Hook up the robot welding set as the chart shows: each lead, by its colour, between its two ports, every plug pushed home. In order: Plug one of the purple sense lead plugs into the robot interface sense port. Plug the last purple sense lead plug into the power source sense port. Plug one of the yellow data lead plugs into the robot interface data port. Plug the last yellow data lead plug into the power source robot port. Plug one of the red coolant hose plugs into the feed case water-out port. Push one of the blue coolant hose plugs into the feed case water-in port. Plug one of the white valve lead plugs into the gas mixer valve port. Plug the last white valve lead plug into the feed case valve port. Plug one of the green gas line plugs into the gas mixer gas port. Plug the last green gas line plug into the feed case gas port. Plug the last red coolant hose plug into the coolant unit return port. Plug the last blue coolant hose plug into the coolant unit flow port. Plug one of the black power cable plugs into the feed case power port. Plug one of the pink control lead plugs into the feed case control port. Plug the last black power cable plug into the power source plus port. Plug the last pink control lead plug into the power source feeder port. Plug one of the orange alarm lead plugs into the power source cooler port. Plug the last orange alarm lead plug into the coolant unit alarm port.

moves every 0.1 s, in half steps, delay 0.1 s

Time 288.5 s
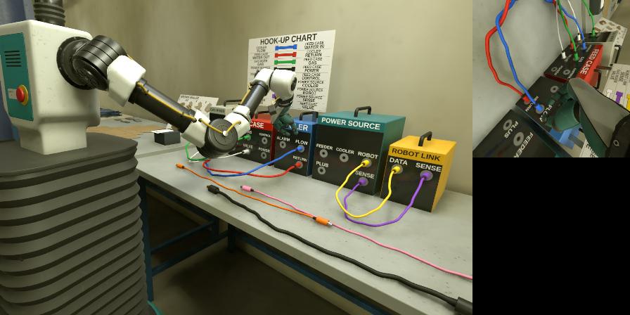C516 R555543503567572519442534574012t515528625i515566626m506544573r490540566l478540559e487537434

hold
hold
hold
hold
hold
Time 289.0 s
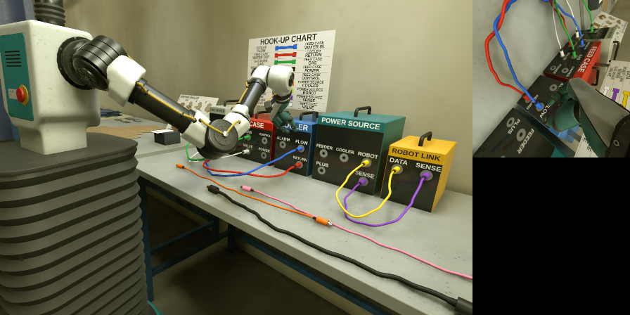C516 R554541502567572517445534576012t515528625i515566626m506544574r490540567l479539560e487537432

B497504500
B492512500
B485522499
B479530499
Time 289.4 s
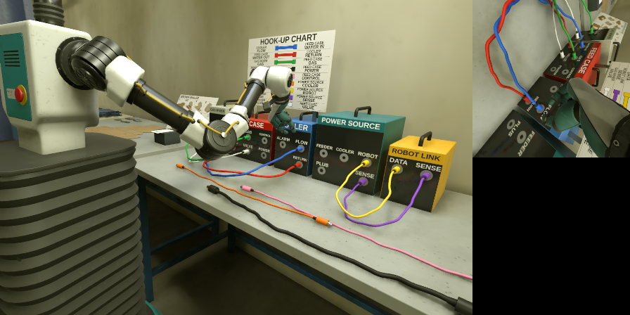C516 R552542502567572517444534576012t515528625i515566626m506544574r490540567l479539560e485537432

B474537499
B470543499
B467548499
B464551499
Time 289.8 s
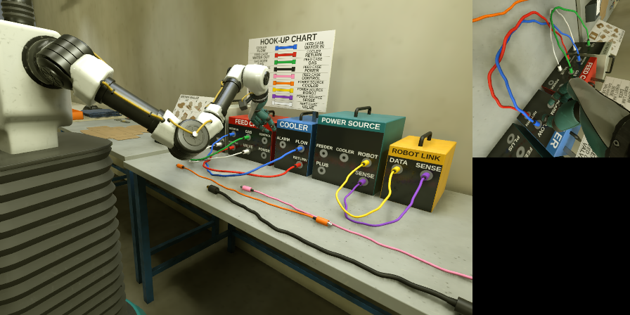C516 R531541500567572516445534576012t515528625i515566626m506544574r490540567l479539560e468537431

B464552499
B464552498
B466550498
B468545499
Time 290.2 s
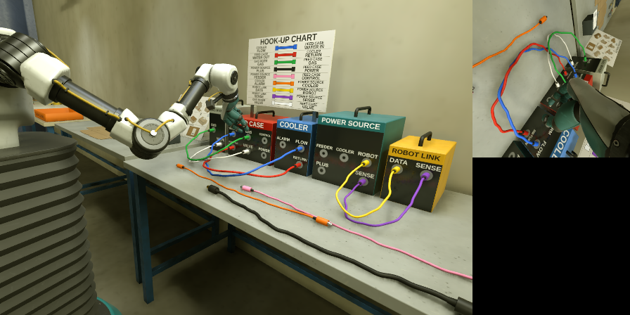C516 R506541499567572516445534576012t515528625i515566626m506544574r490540567l479539560e442537430

B472540499
B477534499
B482527499
B488517500
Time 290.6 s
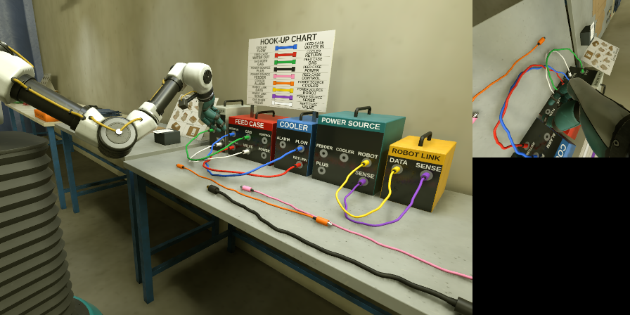C516 R486541497567572516446534577012t515528625i515566626m506544574r490540567l479539560e421537429

B494508500
hold
hold
hold
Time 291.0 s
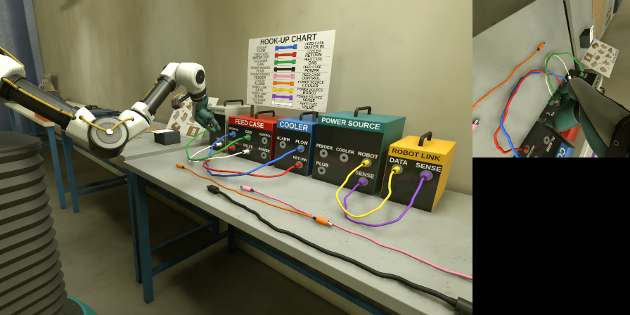C516 R483542497567572516445534577012t515528625i515566626m506544574r490540567l479539560e416537428

hold
hold
hold
hold
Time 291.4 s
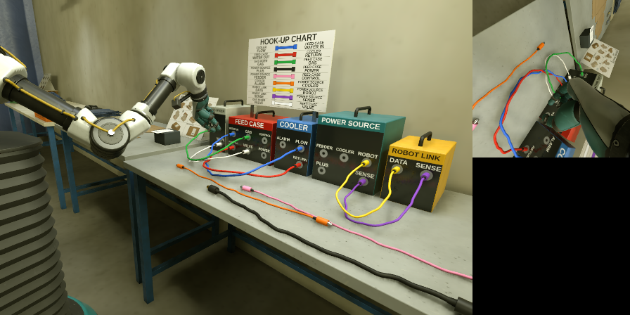C516 R483541497567572516445534577012t515528625i515566626m506544574r490540567l479539560e416537428

hold
R499496494502504502500t500495500i500505500
R499496488503510506500
R503500478506518515500
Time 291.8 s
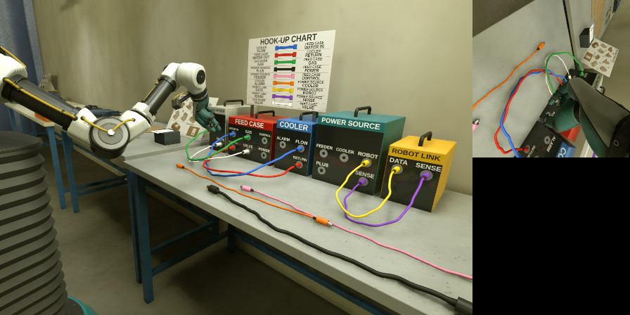C516 R483541497567573515446533578015t515526625i515568626m506544574r490540567l479539560e416537428

R506502470508524521500
R508504465509528525500
R508506463509530525500
R509506461511532525500
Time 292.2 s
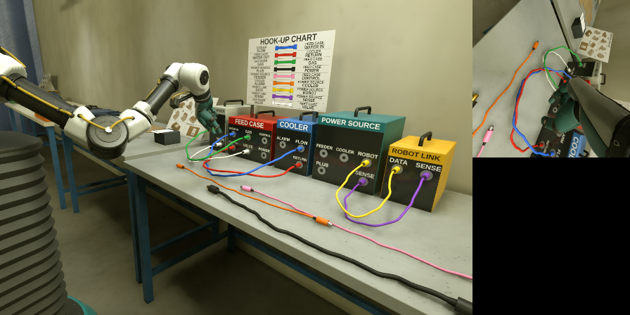C516 R484543491558581509456522587019t515523625i515570626m506544574r490540567l479539560e418535422

R511506461511532525500
R511508461511532527500
R510510463511530527500
R508510463511532527500
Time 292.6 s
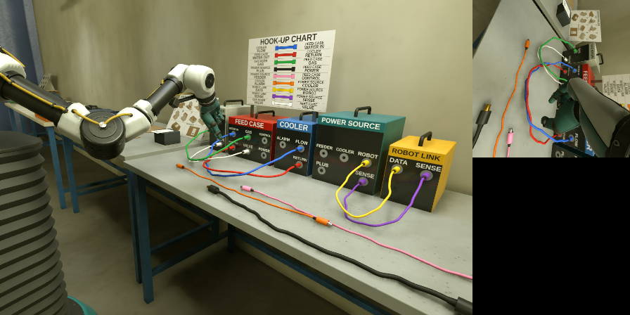C516 R486546483544590504473509596019t515523625i515570626m506544574r490540567l479539560e420532413

R509510461509532525500
R509512461509532525500
R510514463509530525500
R510514463511530525500
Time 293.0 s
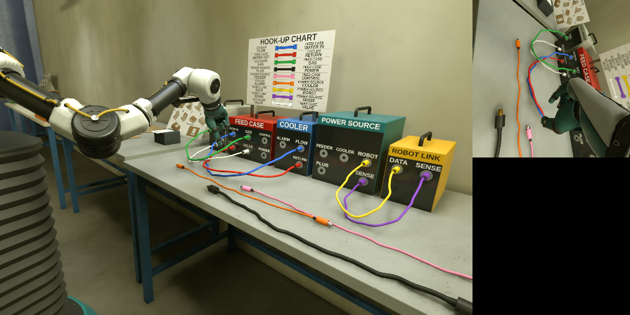C516 R488549476528596502493500600019t515523625i515570626m506544574r490540567l479539560e421528404

R510518463511532527500
R508518463511532527500
R508520467511532527500
R508522467509532525500
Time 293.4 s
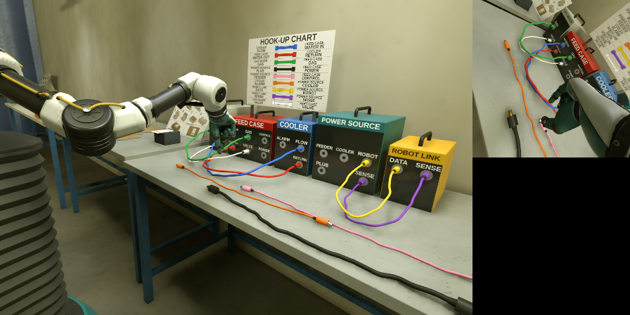C516 R490553469511599505515493599019t515523625i515570626m506544574r490540567l479539560e421524396

R508524467509532525500
R508526467509532525500
R508526469511532525500
R505530472511532527500
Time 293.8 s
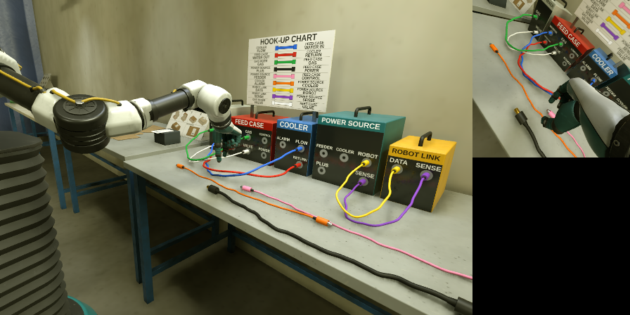C516 R491559463495599511537492593019t515523625i515570626m506544574r490540567l479539560e421521391

R505532472511532527500
R505534476509530525500
R505536478509530525500
R502538484509530525500
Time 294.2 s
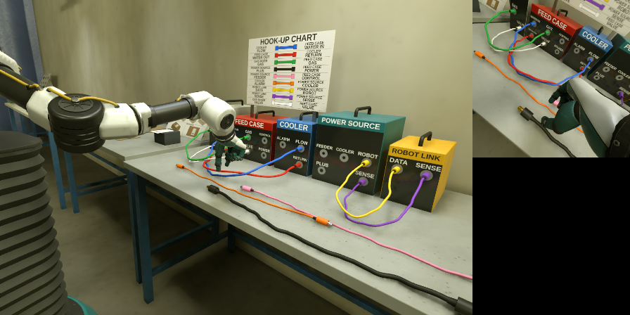C516 R493565459481596520556494582019t515523625i515570626m506544574r490540567l479539560e420520388

R501540488509528523500
R499534492506522517500
R499524494505514511500
R496512498502508504500
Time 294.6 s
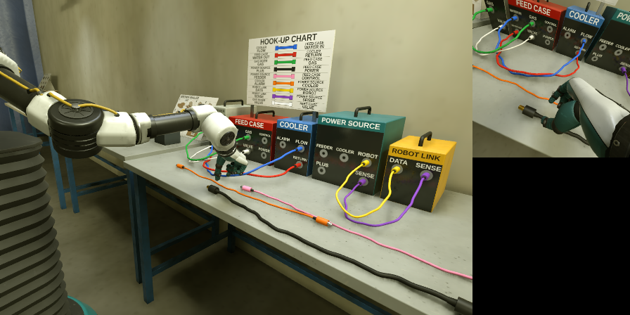C516 R493573457471591529570499572019t515523625i515570626m506544574r490540567l479539560e419523388

hold
hold
hold
R494500503504500504500
R489506507509502509500
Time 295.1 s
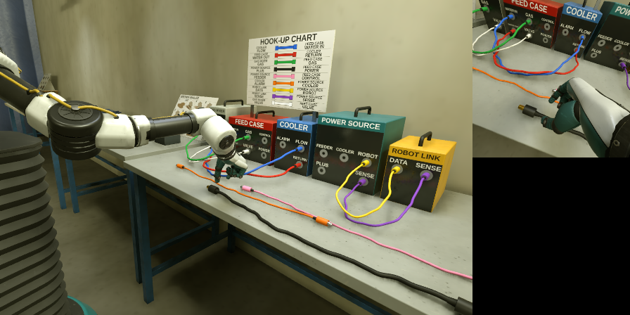C516 R493574457471591530572500570019t515523625i515570626m506544574r490540567l479539560e418524388

R482514512516502514500
R480520516522504519500
R476526519523504523500
R475528521523504523500
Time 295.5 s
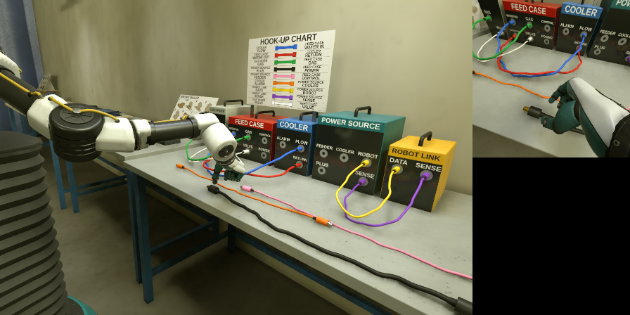C516 R491577459464585539573500569019t515523625i515570626m506544574r490540567l479539560e418526390

R480528516518504516500
R485528510513504512500
R491526505
R494524501
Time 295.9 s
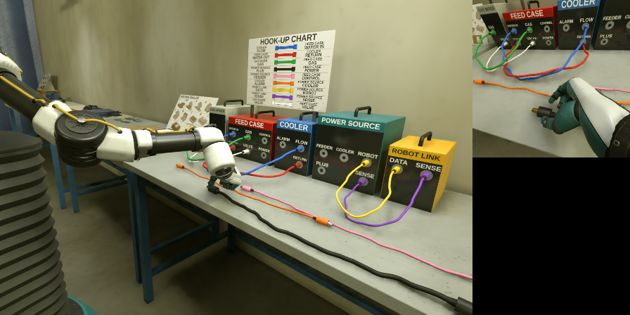C516 R487583463455574550575500567019t515523625i515570626m506544574r490540567l479539560e417530394

R496520500
R496514500
R496504500
R496498500
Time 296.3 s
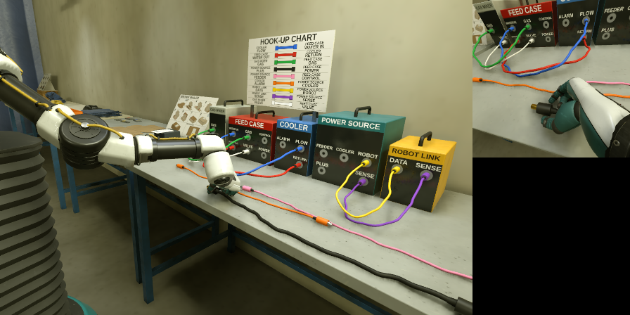C516 R487588463454573551575500566019t515523625i515570626m506544574r490540567l479539560e417532397

hold
Rt500508500i500494500
hold
Rt500508500i500494500
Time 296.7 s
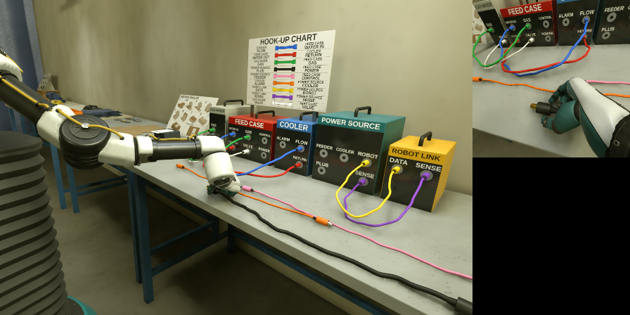C516 R487588463455573551575500566017t515524625i515569626m506544574r490540566l479539560e417533397

Rt500503499i500498499
Rt501516495i502484495m500500499r500501498l500501499
Rt503530489i505471489m500500497r500500497l500500497
Rt504538483i507463483r500500497
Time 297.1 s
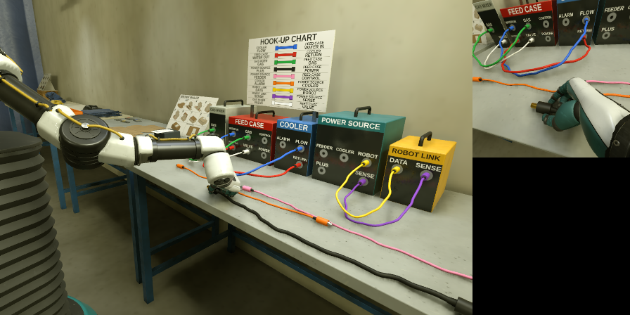C516 R487588463455573551575500567010t515529625i515566625m506544574r490540566l479539559e417533397

Rm500500497r500500497l501500497
Rm500500497r500500497
Rm500500497r500500497l501501498
Rm500500497r500500497l500500498
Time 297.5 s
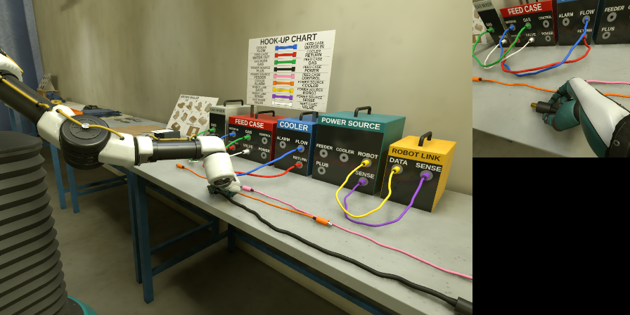C516 R487588463455573551575500566009t515530625i515564625m506544570r490540562l479539556e417533397

hold
Rt504538482m500500497r500500497l500500498
hold
Rm500500497r500501498l500501498
hold
R496494500
Ri507464482m500501498r499501499l500501499
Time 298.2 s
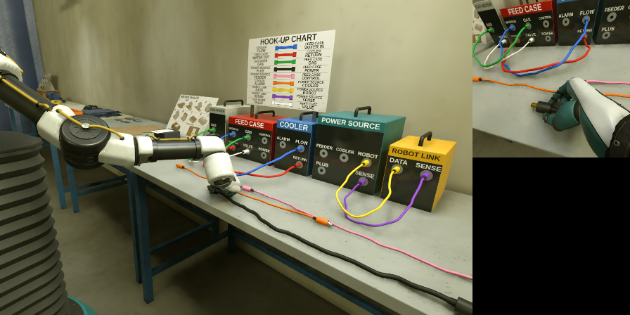C516 R487588463455573551575500566008t515531625i515564626m507544564r491540557l479541552e417533397

hold
hold
R491486505r500502499
R482476514
R466464532500502500500
